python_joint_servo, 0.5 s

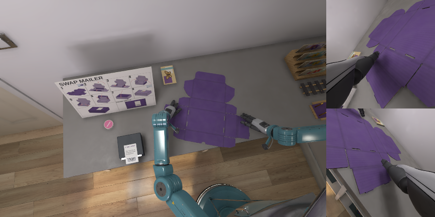R joints 87 52 -86 130 45 -80 76, 482 -170 808, -8 -1 -100, 99 9 -8, 25, tips 57 103 74, 26 140 101, 5 147 109. L joints 74 26 -38 60 60 -75 -23, 688 235 806, -7 5 -100, -77 63 9, 27, tips 55 -104 74, 27 -140 101, 4 -153 102. Torso joints 184. Base. Camera 386 373 1812, 34 -11 -93, -31 -95 0
right.servo_j([1.527, 0.901, -1.509, 2.261, 0.784, -1.398, 1.322])
right.gripper.move(0.025)
right.move_thumb(0.057, 0.103, 0.074)
right.move_index(0.026, 0.140, 0.101)
right.move_middle(0.005, 0.147, 0.109)
left.servo_j([1.296, 0.454, -0.672, 1.043, 1.047, -1.303, -0.410])
left.gripper.move(0.027)
left.move_thumb(0.055, -0.104, 0.074)
left.move_index(0.027, -0.140, 0.101)
left.move_middle(0.004, -0.153, 0.102)
torso.move(0.184)
base.move(0.000, 0.000, 0.000)

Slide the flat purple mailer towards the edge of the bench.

right.servo_j([1.516, 0.900, -1.514, 2.256, 0.770, -1.391, 1.324])
right.gripper.move(0.027)
right.move_thumb(0.055, 0.104, 0.074)
right.move_index(0.026, 0.142, 0.098)
right.move_middle(0.005, 0.153, 0.102)
left.servo_j([1.288, 0.451, -0.672, 1.037, 1.045, -1.293, -0.416])
left.gripper.move(0.028)
left.move_index(0.026, -0.142, 0.098)
left.move_middle(0.004, -0.152, 0.103)
